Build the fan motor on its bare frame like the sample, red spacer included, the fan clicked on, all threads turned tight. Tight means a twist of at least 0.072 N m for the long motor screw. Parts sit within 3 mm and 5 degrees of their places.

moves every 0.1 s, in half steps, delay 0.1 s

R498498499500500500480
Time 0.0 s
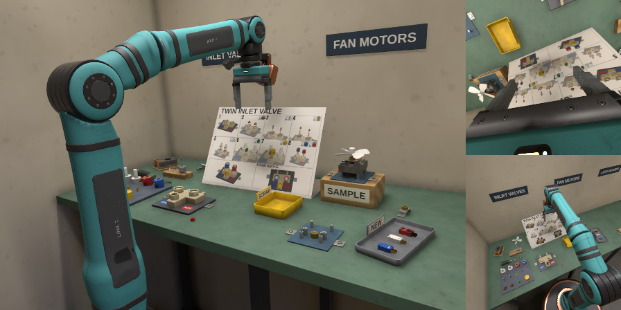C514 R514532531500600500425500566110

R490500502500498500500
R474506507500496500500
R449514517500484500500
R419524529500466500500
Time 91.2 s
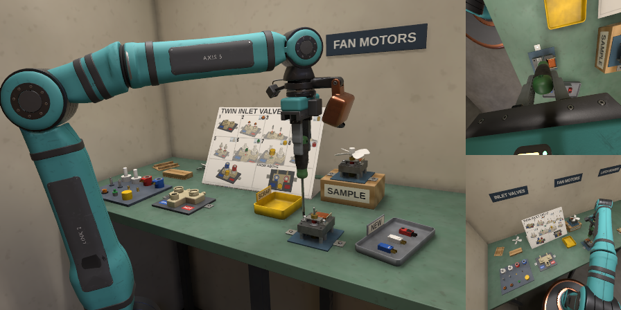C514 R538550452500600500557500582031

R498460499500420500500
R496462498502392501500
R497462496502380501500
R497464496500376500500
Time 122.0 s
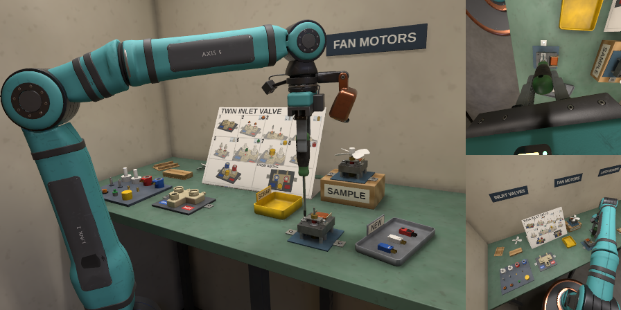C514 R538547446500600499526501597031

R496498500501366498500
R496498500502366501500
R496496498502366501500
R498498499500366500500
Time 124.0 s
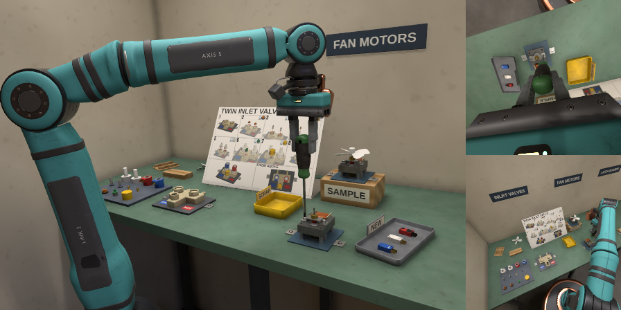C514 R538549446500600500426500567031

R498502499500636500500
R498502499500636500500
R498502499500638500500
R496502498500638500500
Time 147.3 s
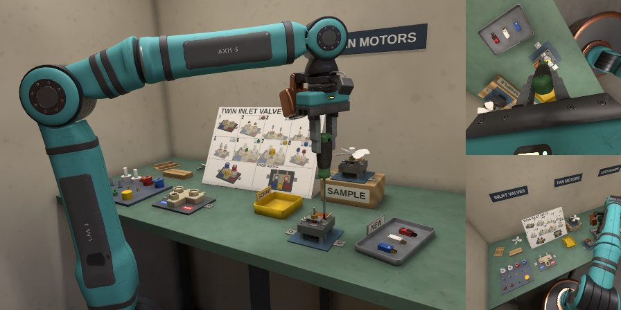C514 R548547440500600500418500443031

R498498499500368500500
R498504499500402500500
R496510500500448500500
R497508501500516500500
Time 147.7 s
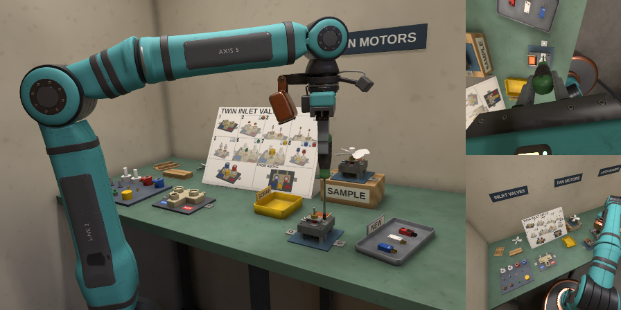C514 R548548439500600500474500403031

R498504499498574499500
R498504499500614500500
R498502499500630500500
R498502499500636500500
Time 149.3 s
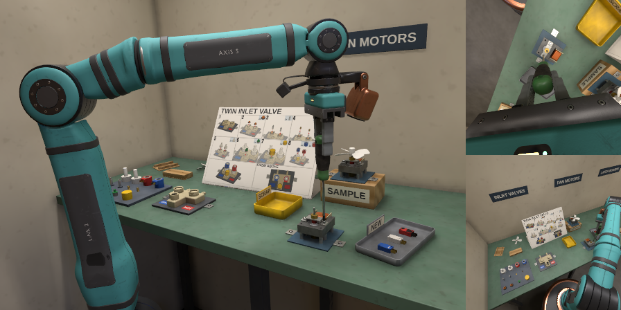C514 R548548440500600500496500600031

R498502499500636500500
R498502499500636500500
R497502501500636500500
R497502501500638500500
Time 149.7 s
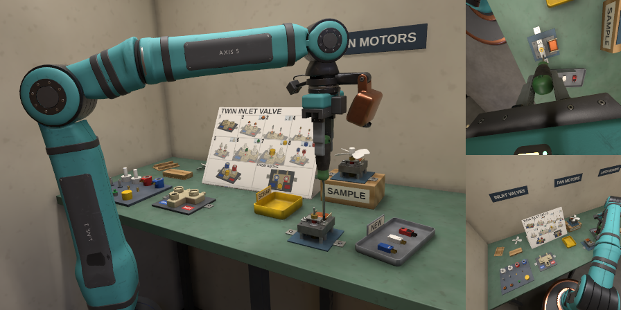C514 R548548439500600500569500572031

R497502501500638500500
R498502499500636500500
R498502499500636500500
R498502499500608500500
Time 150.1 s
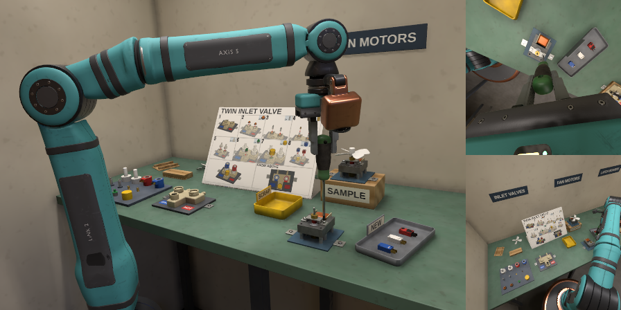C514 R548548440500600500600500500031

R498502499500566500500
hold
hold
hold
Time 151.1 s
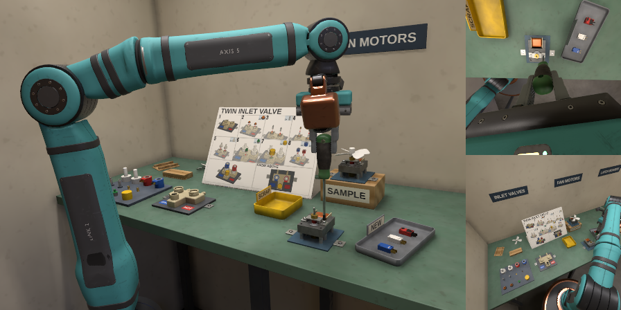C514 R548548439500600500595500469031

R497496501500370500500
R498496499500366500500
R498498499500366500500
R496498498501366498500
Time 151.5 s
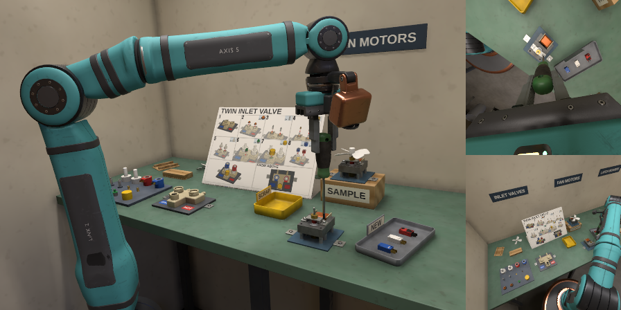C514 R548547440500600500591500541031

R496498500501366498500
R496496500501366498500
R497496501500366500500
R498496499500366500500
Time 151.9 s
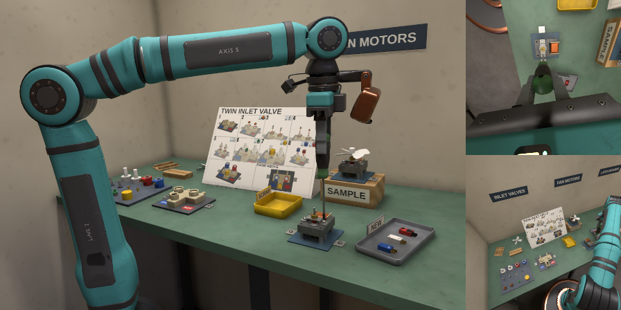C514 R548547440500600500534500594031

R498498499500366500500
R496498498500364500500
R496498498500364500500
R498496499500366500500
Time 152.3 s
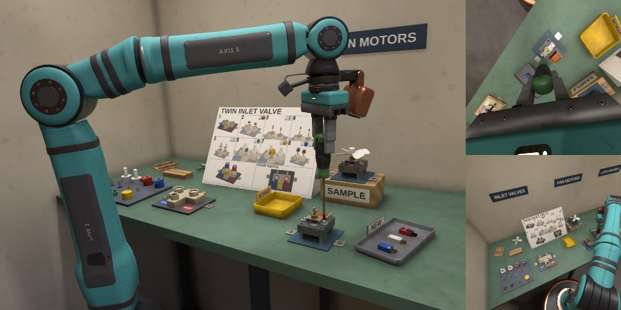C514 R548547440500600500455500589031

R498496499500366500500
R497496501502366501500
R496498500502366501500
R496498498500366500500
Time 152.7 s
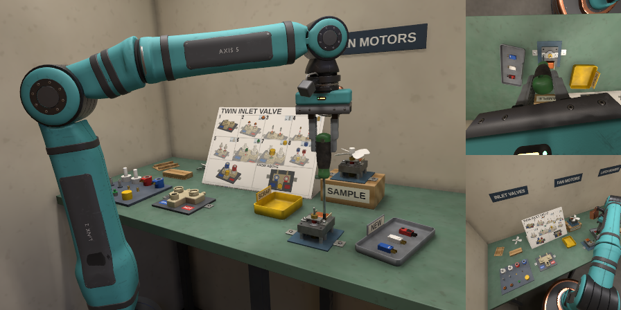C514 R548547440500600500404500529031

R498498499500364500500
R498496499500364500500
R497496501500366500500
R497496501500366500500
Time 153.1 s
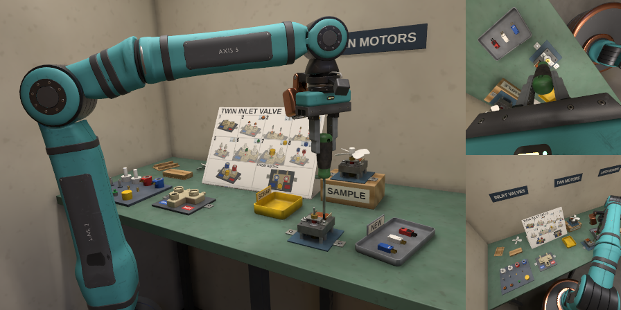C514 R548547439500600500413500451031

R497498501500368500500
R498504499500402500500
R498510499
R496510498498516499500
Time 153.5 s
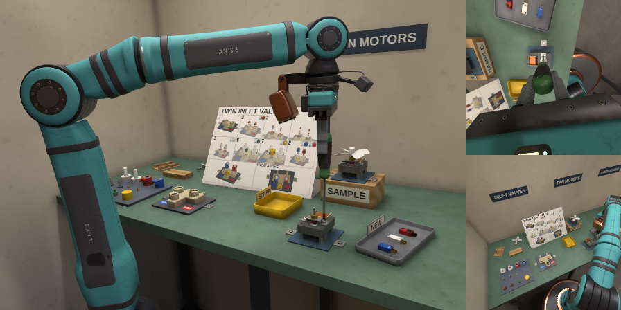C514 R548547440500600500470500405031

R497504501498574499500
R498502499498614499500
R498502499500632500500
R498502499500636500500
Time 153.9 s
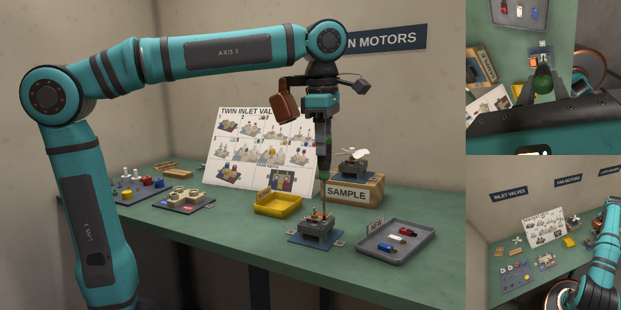C514 R548548440500600499445499416031

R496502498500636500500
R496502498500636500500
R496502498500638500500
R496502498500638500500
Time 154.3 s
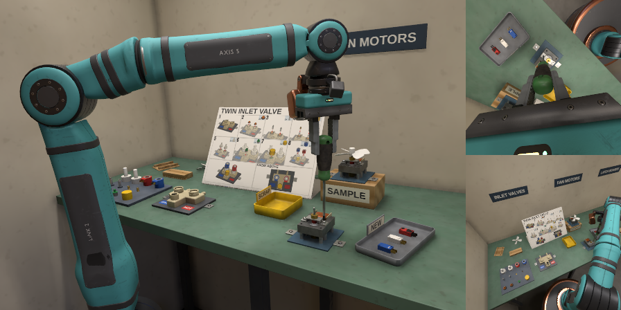C514 R548548440500600500402500481031

R498502499500638500500
R498502499500636500500
R497502501500636500500
R497502501500636500500
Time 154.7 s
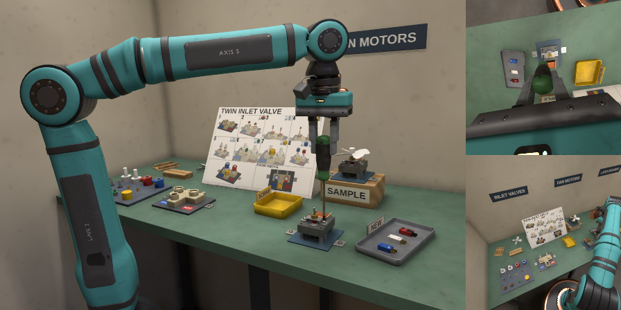C514 R548548439500600500419500558031

R496502500500636500500
R496502500500638500500
R497502501500638500500
R497502501500638500500
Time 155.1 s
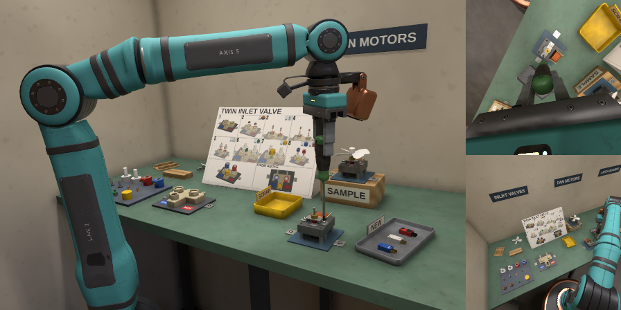C514 R548548439500600500486500599031

R498502499500636500500
R498502499500636500500
R498502499500636500500
R497502501500638500500
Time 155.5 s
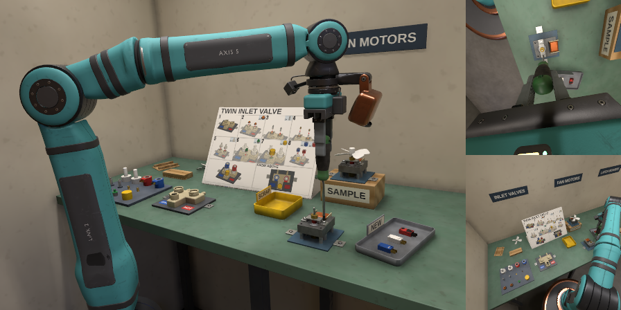C514 R548548439500600500562500579031

R497502501500638500500
R497502501500638500500
R498502499500636500500
R498502499500608500500
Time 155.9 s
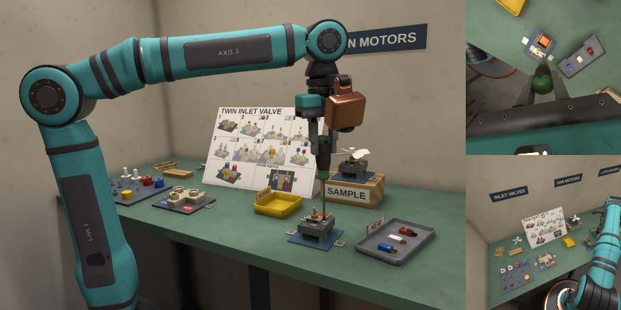C514 R548549440500600500600500509031

R498502499500564500500
R498502499500528500500
hold
hold
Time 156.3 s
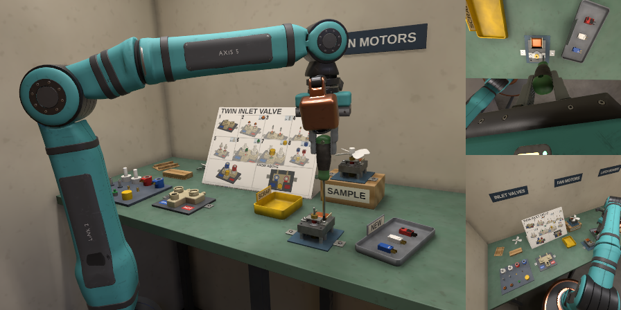C514 R548549440500600500593500463031

hold
R498496499
R498490499500494500500
R498488499500456500500
R496490498501412498500
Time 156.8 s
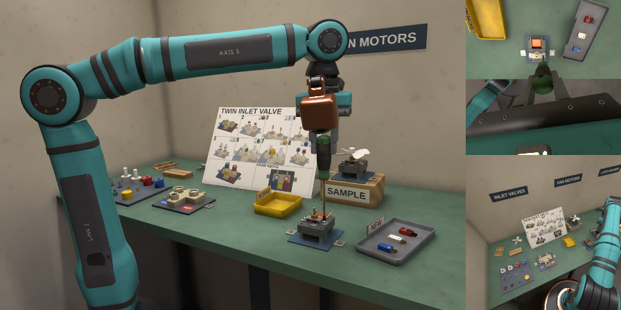C514 R548548440500600500593500463031

R496494500501380498500
R496496500501370498500
R497496501500366500500
R498498499500366500500
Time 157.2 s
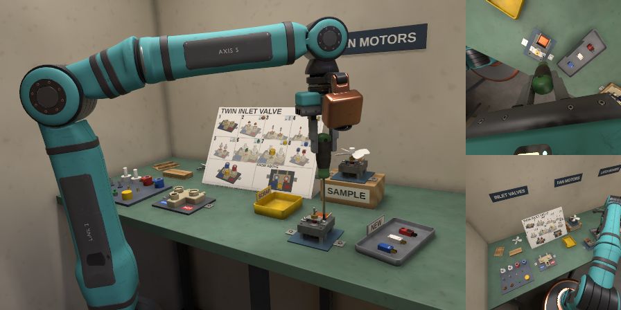C514 R548547440500600500598500522031

R498498499500366500500
R496498498501366498500
R496496500501366498500
R496496500500366500500
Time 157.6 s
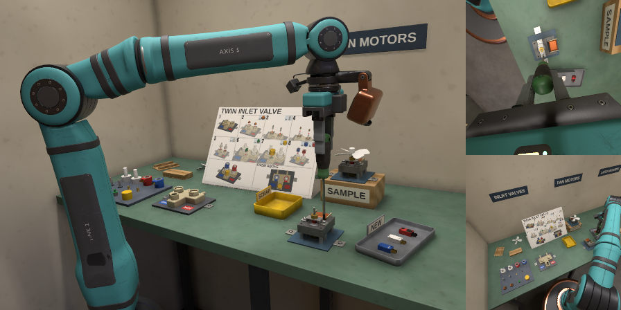C514 R548548439500600500552500586031

R497496501500366500500
R498498499500366500500
R498498499500364500500
R498498499500364500500
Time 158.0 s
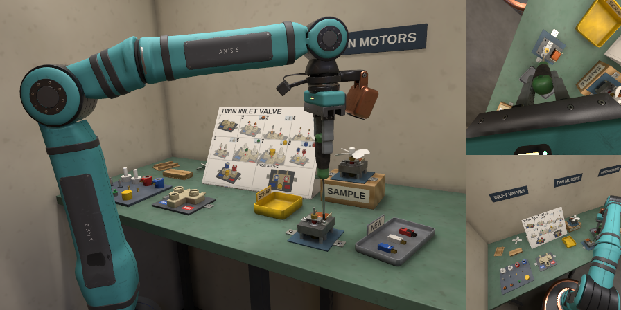C514 R548547440500600500474500597031

R498496499502366501500
R498496499502366501500
R496496498500366500500
R496498500500364500500
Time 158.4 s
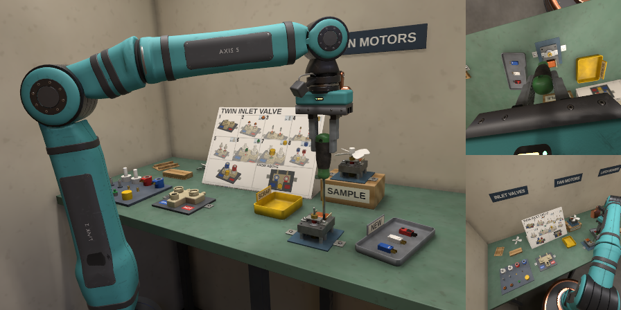C514 R548547440500600500412500548031

R496498500500366500500
R498498499500366500500
R498496499500366500500
R498496499500364500500
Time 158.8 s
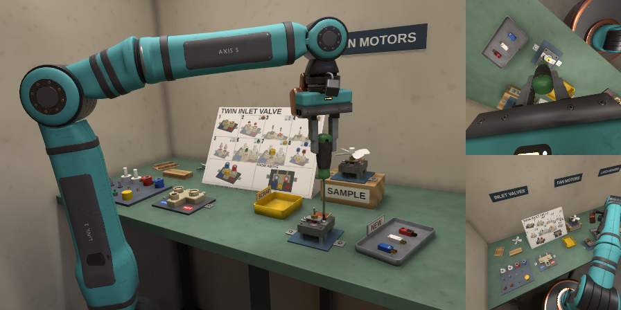C514 R548547440500600500405500470031

R497496501500364500500
R498498499500368500500
R498504499500402500500
R498510499
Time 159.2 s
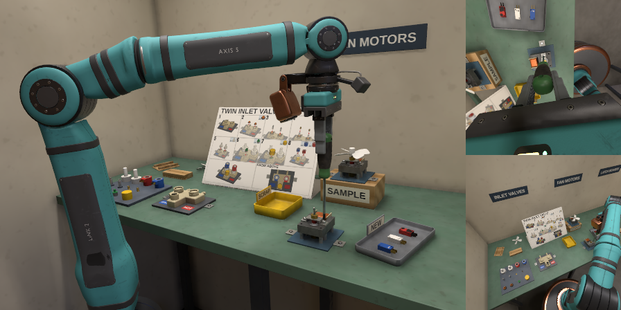C514 R548547440500600500456500410031

R497510501498516499500
R497504501498576499500
R498504499498614499500
R498502499500630500500
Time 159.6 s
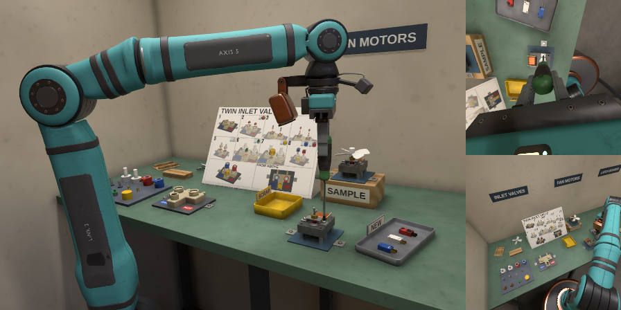C514 R548549440500600499461500408031

R496502498500636500500
R496502498500636500500
R496502498500636500500
R496502498500636500500
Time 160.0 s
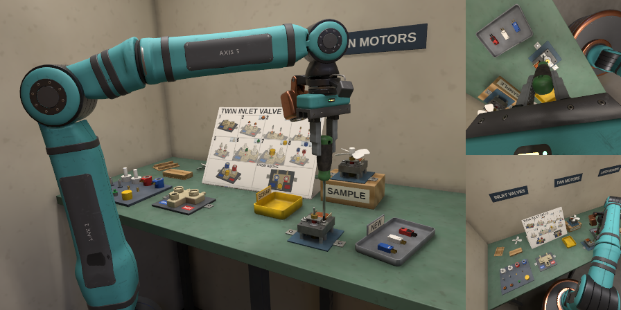C514 R548549440500600500407500462031

R498502499500638500500
R498502499500638500500
R497502501500636500500
R496502500500636500500
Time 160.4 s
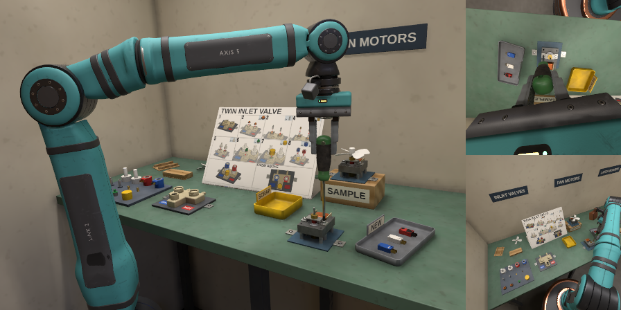C514 R548549439499600500409500541031

R496502500500636500500
R496502500500638500500
R497502501500638500500
R497502501500636500500
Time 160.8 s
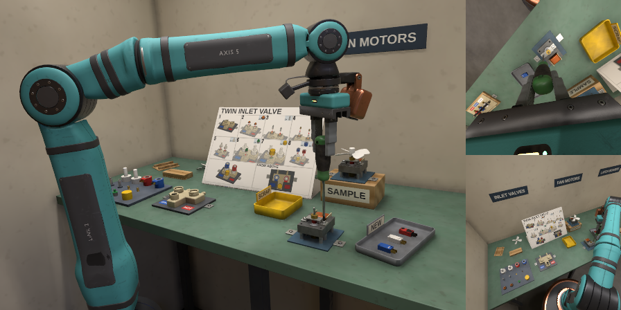C514 R548549439500600500466500594031

R498502499500636500500
R498502499500636500500
R498502499500636500500
R497502501500636500500
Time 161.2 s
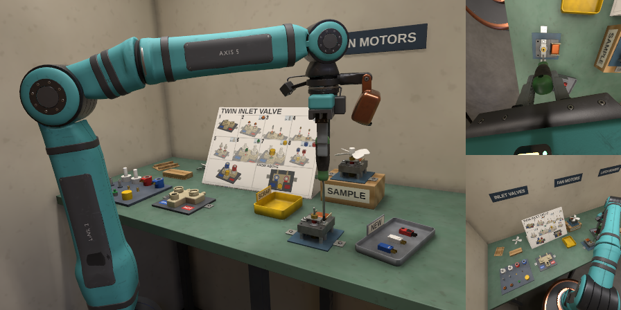C514 R548549439500600500545500589031

R497502501500638500500
R497502501500638500500
R498502499500636500500
R498502499500636500500
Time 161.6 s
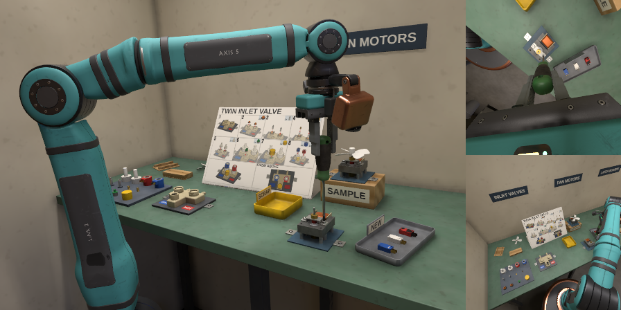C514 R548549440500600500596500529031

R498502499500608500500
R498502499500566500500
hold
hold
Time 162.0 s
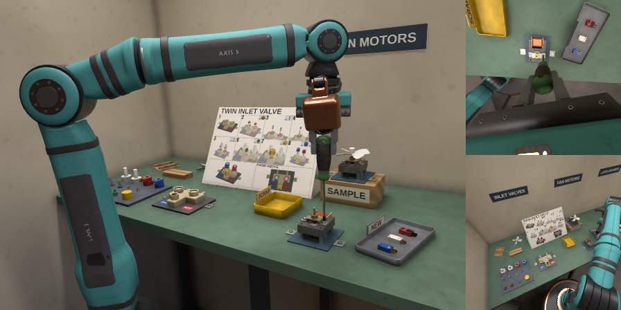C514 R548549440500600500594500465031

hold
hold
R497496501
R497490501500494500500
R497488501501456498500
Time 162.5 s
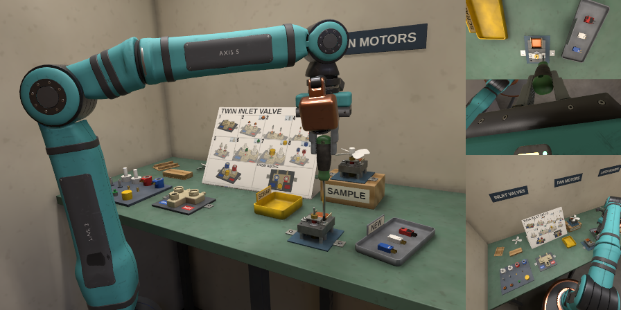C514 R548549440500600500593500462031

R496490498501412498500
R496494498501380498500
R496496498500370500500
R498496499500368500500
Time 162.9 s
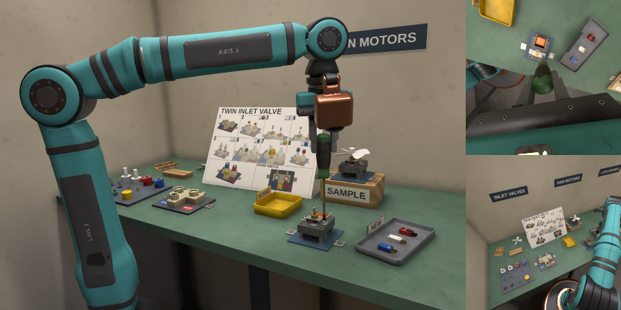C514 R548548440500600500600500503031

R498496499500366500500
R497498501501366498500
R496498500501366498500
R496498500501366498500
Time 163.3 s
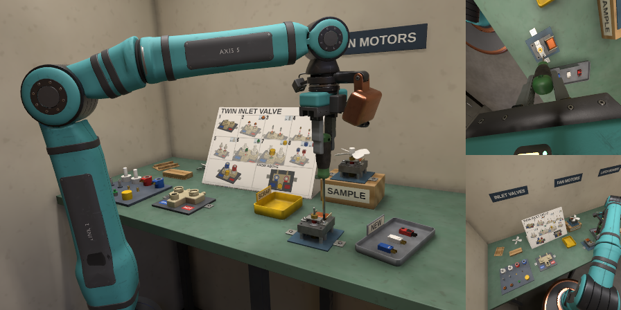C514 R548548440500600500568500573031

R496496498500366500500
R498496499500364500500
R498496499500364500500
R497498501500366500500
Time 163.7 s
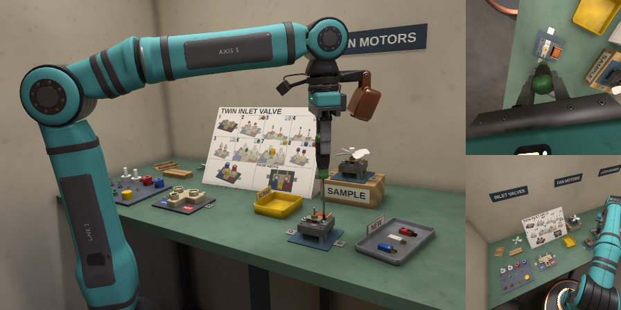C514 R548548439500600500494500600031

R496498500500366500500
R496498498500366500500
R498496499502366501500
R498496499502366501500
